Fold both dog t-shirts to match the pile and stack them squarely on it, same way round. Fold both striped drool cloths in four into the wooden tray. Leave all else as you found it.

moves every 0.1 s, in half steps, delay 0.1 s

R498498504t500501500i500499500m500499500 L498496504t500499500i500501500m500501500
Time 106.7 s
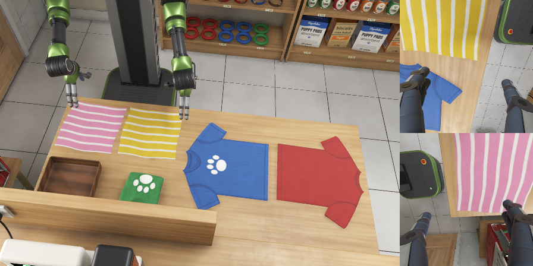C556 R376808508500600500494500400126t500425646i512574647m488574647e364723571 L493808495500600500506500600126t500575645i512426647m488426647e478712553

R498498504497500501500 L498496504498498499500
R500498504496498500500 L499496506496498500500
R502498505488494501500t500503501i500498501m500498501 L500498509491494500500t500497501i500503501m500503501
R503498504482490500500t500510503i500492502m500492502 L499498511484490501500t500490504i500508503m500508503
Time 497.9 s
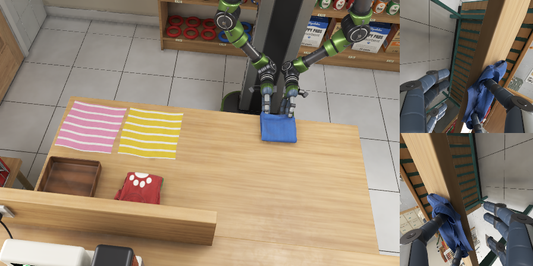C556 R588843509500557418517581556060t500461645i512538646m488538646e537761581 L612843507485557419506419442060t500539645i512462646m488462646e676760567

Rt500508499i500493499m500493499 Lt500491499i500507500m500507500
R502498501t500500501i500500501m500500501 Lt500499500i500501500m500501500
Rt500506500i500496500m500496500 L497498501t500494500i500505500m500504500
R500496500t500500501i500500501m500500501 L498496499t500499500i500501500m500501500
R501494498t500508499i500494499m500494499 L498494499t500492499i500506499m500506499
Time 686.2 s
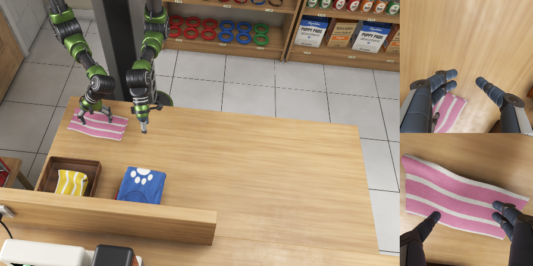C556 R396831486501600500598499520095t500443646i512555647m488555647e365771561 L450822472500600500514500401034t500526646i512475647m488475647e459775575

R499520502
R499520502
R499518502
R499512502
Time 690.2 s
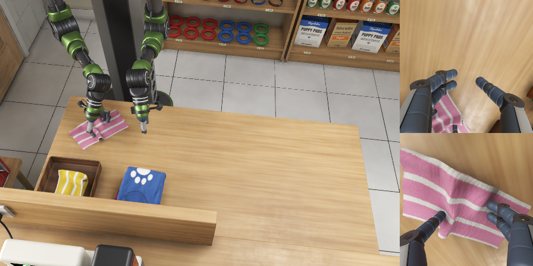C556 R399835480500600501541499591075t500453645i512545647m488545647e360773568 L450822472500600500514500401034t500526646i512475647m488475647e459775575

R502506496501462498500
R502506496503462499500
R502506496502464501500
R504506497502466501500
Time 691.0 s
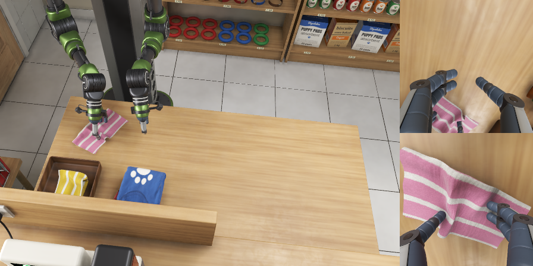C556 R400835478500600501505499600074t500453645i512545647m488545647e358773570 L450822472500600500514500401034t500526646i512475647m488475647e459775575

R501506498502472501500
R501506498502474501500
R501506498502476501500
R500506500503478499500
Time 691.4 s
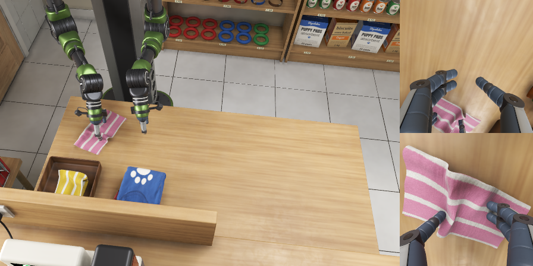C556 R401835477500600501492499600074t500454645i512545647m488545647e358774570 L450822472500600500514500401034t500526646i512475647m488475647e459775575

R502506501503480499500
R502506501503482499500
R502506501502486501500
R499506502502488501500
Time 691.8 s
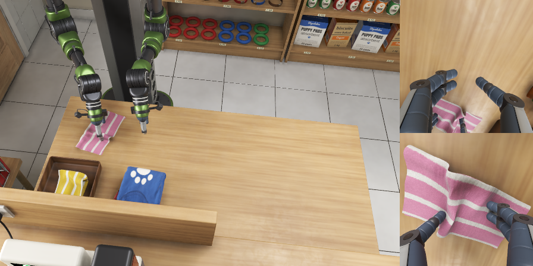C556 R401835476500600501482499598074t500454645i512545647m488545647e357774569 L450822472500600500514500401034t500526646i512475647m488475647e459775575

R499506502
R499506502502494501500
hold
hold
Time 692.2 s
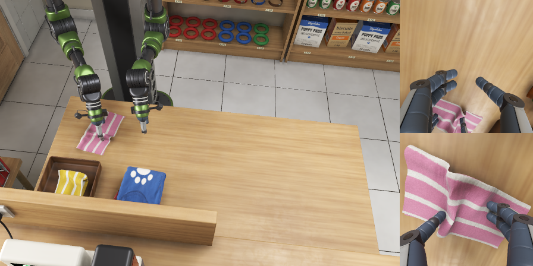C556 R401835476500600501478499597074t500454645i512545647m488545647e357773569 L450822472500600500514500401034t500526646i512475647m488475647e459775575

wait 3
Rt500497500i500502500m500502500
R500504504t500492500i500507500m500508500
Rt500489500i500511500m500511500
Rt500490500i500511500m500511500
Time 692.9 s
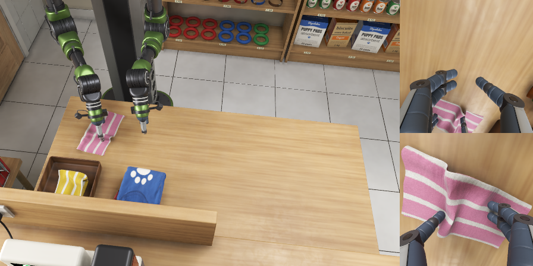C556 R401835476500600501477499597081t500450646i512548647m488548647e357773569 L450822472500600500514500401034t500526646i512475647m488475647e459775575

R498504504t500492499i500508499m500508499
Rt500495500i500505499m500505499
Rt500496500
Ri500499500m500499500
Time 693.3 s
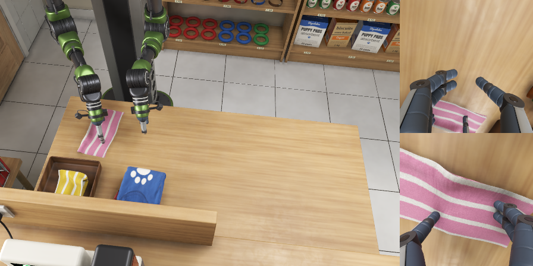C556 R401836476500600501477499597100t500441645i512558646m488558646e357774569 L450822472500600500514500401034t500526646i512475647m488475647e459775575

hold
Rt500503501i500496501m500497501
R498500504t500508501i500494501m500494501
Rt500511501i500493501m500493501
hold
R498502504t500506500
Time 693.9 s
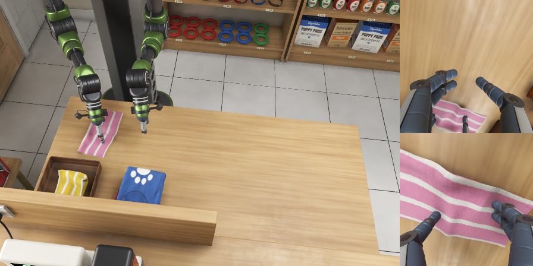C556 R401835476500600501477499597091t500445646i512553647m488553647e357774569 L450822472500600500514500401034t500526646i512475647m488475647e459775575

R498502504t500501500i500501500m500500499
Rt500496500i500504500m500504500
Rt500493499i500506499m500506499
Ri500505499
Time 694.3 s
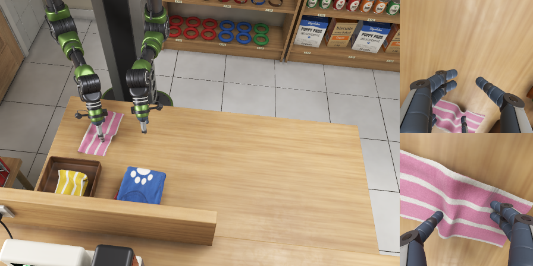C556 R401835476500600501477499597088t500447646i512553647m488553647e357774569 L450822472500600500514500401034t500526646i512475647m488475647e459775575

Rt500494499
Rt500496500i500502500
Rm500501500
hold
hold
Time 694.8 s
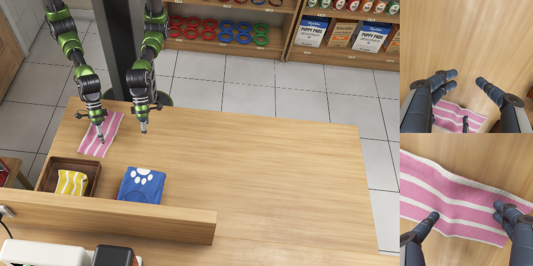C556 R401835476499600501477499597101t500440645i512558647m488558646e357774569 L450822472500600500514500401034t500526646i512475647m488475647e459775575

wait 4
Ri500501500m500501500
Rt500499501
R499498502t500498501i500502500m500503500
Rm500502500
R499500502t500497500i500502500m500502500
hold
R499498502m500501500
R499492502 L497500501
R499482502t500501500i500499500m500498500 L495500502500502500500
R499472502t500507501i500494501m500493501 L490500502
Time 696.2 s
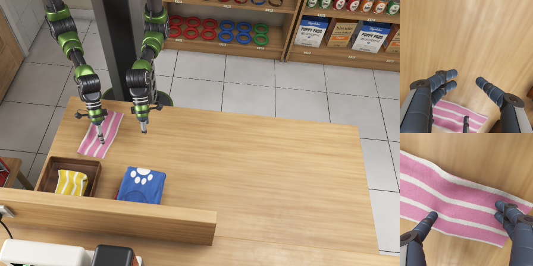C556 R401835477499600501477498597106t500437646i512560647m488560647e357774569 L450822472500600500514500401034t500526646i512475647m488475647e459775575

R497468501t500515501i500488501m500487501 L485502503501504503500
R497470501t500500499i500501500m500502500 L480502503501506503500
R496478503t500497498i500504499m500505499 L476504503501508503500
R495486502t500494499 L472504501501508503500
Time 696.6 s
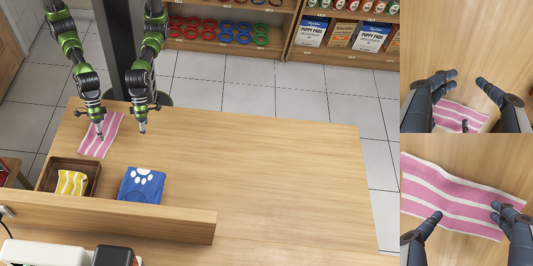C556 R401831477499600502477498597089t500447647i512553648m488552647e357774570 L448822472499600500513500401034t500526646i512475647m488475647e459775575

R495494502501502498500t500500499i500500499m500500499 L468506501501508503500
R492498503501504498500t500501500m500499500 L466506500501510503500
R490498502501508498500i500499500 L463506501500510504500
R489498503501510498500t500508501i500495501m500493501 L460506499500512504500
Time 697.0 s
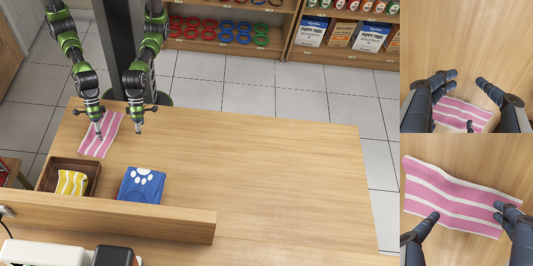C556 R400830477500600502478498597098t500442645i512557647m488557646e357774570 L443823472498600501508501400034t500526646i512475647m488475647e459775574

R487498502499512497500t500504500i500496500m500496500 L459506501500512504500
R487498502500514496500t500505500i500495500m500495500 L457508500500514504500
R486498501500516496500t500504500i500496500m500496500 L454508501500514504500
R486498501500518496500t500505500i500495500m500495500 L454508501500514504500
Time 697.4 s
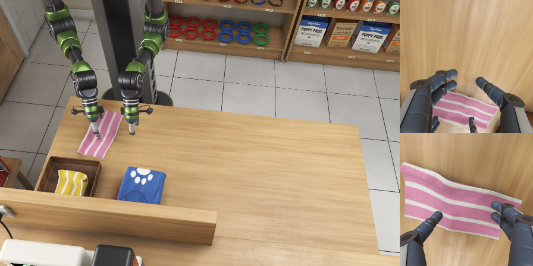C556 R398830477501600502483498599088t500447646i512552647m488552647e356774570 L437824472496600501502501400034t500526646i512475647m488475647e459775573

R486500501500518496500t500505500i500495500m500495500 L454508501503514504500
R485500503500520496500t500505500i500496500m500495500 L453508503503514504500
R483500502500520496500t500505500i500495500m500495500 L453508503502514505500
R483500502501520494500t500505500i500495500m500495500 L454508501500514504500
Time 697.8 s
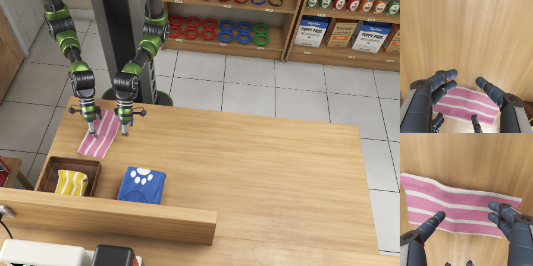C556 R396830477504600502493498600077t500453646i512547647m488547647e356774571 L430826472494600502494502400034t500526646i512475647m488475647e459775571

R483500502501520494500t500505500i500489500m500490500 L454508501500512504500
R482500504501520494500t500505500i500495500m500495500 L454508501502512505500
R484500505500520496500t500506500i500490500m500494500 L456508502503512504500t500499500
R485498503500520496500t500505500i500495500m500495500 L461508502503512504500
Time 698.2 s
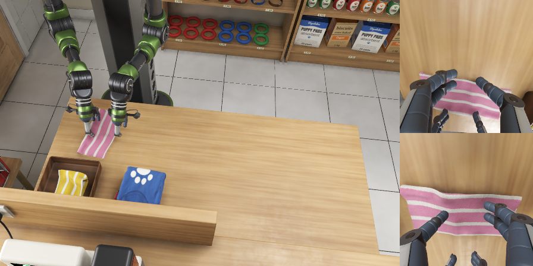C556 R394830477508600502504498600063t500459646i512539647m488539647e355774572 L423827472492600503487502401034t500526646i512475647m488475647e458775569

R486498501500520496500t500505500i500495500m500495500 L463506501501512503500
R486498501500518496500t500505500i500495500m500495500 L466504500500510504500
R487500502499516497500t500505500i500495500m500495500 L468504501500510504500
R487500502499514497500t500505500i500495500m500495500 L470506502501510503500
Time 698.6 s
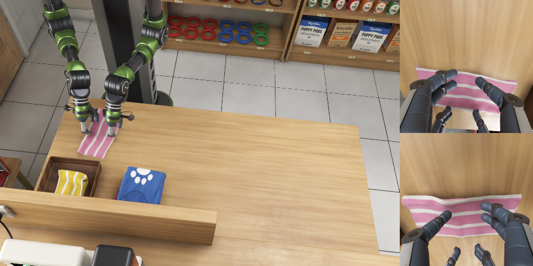C556 R392830477510599501514497599051t500465646i512533647m488534647e354774573 L417828472491599505481503402033t500525646i512475647m488475647e458775567

R489500503499512497500t500505500i500494500m500495500 L474504502501508503500
R492500503499512497500t500505500i500495500m500495500 L478504500501506503500
R494500503501510498500t500505500i500496500m500495500 L484502501501504503500
Rt500506499i500496499m500496499 L488502501
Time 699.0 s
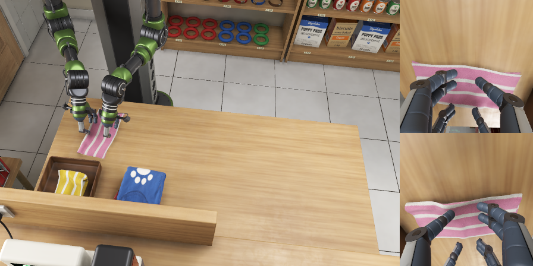C556 R390830477512599500521497598039t500471646i512526647m488528647e354774574 L413829472489599506477503403033t500525646i512475647m488475647e457775565

R496498503t500502500i500499500m500497500 L492500503500502500500
Rt500501500
hold
hold
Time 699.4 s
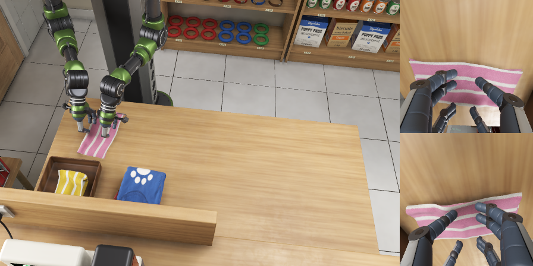C556 R389830477512599501524497597032t500475645i512524647m488524647e354774574 L411830472489599506475503403033t500525646i512475647m488475647e457775565

hold
R499500502 L500500500
R502504501 L502502501
R502508501 L502506501
R502510501 L502510501
R502514501 L502514501500498500500
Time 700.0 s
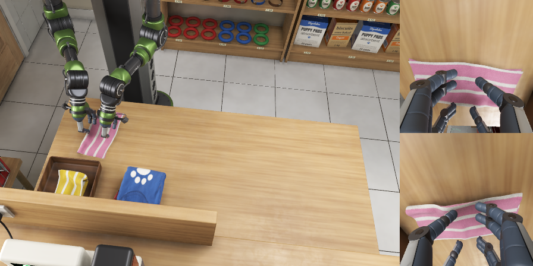C556 R389830477512599501524497597032t500475645i512524647m488524647e354774574 L411830472489599506475503403033t500525646i512475647m488475647e457775565

R502516501 L502518501
R504516502 L504518502
R504518502 L504518502500498500500
R504516502 L504516502
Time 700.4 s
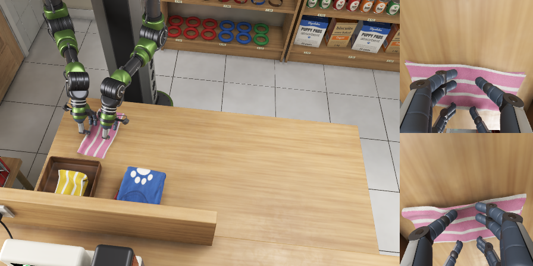C556 R390833477512599501524496597032t500475645i512524647m488524647e354774574 L412833472489599506476503403033t500525646i512475647m488475647e457775565

R502516501 L502516501500498500500
R502512501 L502512501500498500500
L502510501
Lt500501500
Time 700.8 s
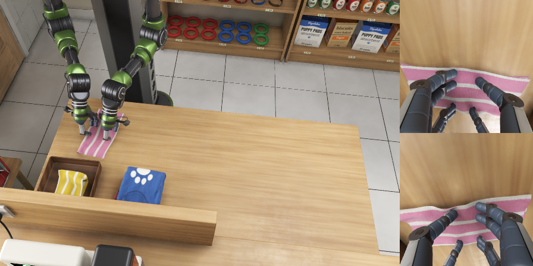C556 R390835477512599500524497597032t500476645i512524647m488524647e354774573 L412835471489599506477503403032t500524646i512475647m488475647e457775565

R501506503i500499500m500499500 Lt500499500i500501500m500501500
R500508500t500505499i500496499m500496499 L501508503t500495499i500505499m500504499
R500508500t500510497i500492498m500492498 Lt500489497i500509498m500509498
Rt500516494i500486496m500487496 L501508503t500483494i500514496m500514496
